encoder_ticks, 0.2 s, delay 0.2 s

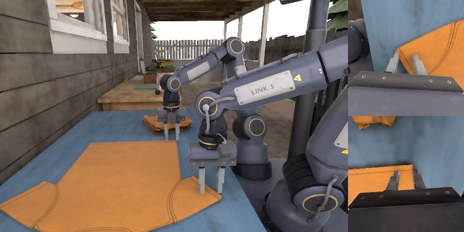R joints -9 11 6 108 -22 68 -65, 390 -184 29, 0 0 -100, -100 0 0, 32. L joints -12 -1 10 123 -20 68 -59, 301 170 29, 0 0 -100, 100 0 0, 34. Torso joints 284. Base. Camera 409 644 363, -3 -96 -28, -100 4 -2
1941,2179,2111,3271,1797,2824,1305,32,1907,2034,2157,3443,1820,2818,1375,34,284,0,0,2048

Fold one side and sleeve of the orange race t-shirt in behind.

1944,2186,2109,3277,1794,2810,1305,32,1911,2042,2154,3451,1815,2801,1376,34,284,0,0,2048
